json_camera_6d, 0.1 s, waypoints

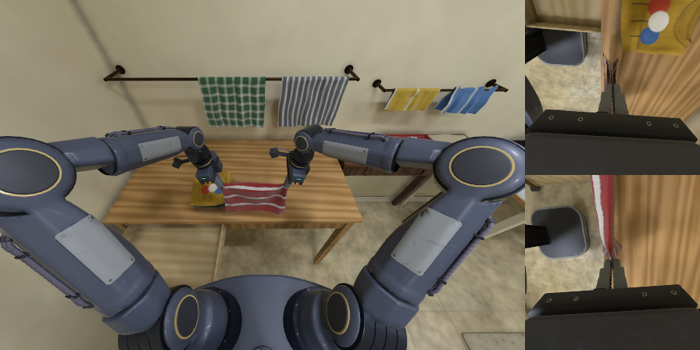R 95 32 669, -17 60 78, 2 -79 61, 3. L -165 31 670, 21 60 77, 0 -79 62, 2. Base. Head 0 49. Camera 1597, 0 -66 -75
{"right": {"position": [0.095, 0.032, 0.669], "rotation": [-0.985, -0.119, -0.127, 0.016, -0.789, 0.614], "gripper": 0.003}, "left": {"position": [-0.165, 0.031, 0.670], "rotation": [-0.977, 0.134, 0.164, -0.004, -0.785, 0.619], "gripper": 0.002}, "base": [0.000, 0.000, 0.000], "head": [0.000, 0.851]}

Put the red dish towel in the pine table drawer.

{"right": {"position": [0.096, 0.032, 0.670], "rotation": [-0.984, -0.115, -0.133, 0.007, -0.783, 0.622], "gripper": 0.001}, "left": {"position": [-0.165, 0.031, 0.671], "rotation": [-0.978, 0.137, 0.159, -0.008, -0.780, 0.625], "gripper": 0.001}, "base": [-0.027, 0.015, -0.001], "head": [-0.002, 0.851]}
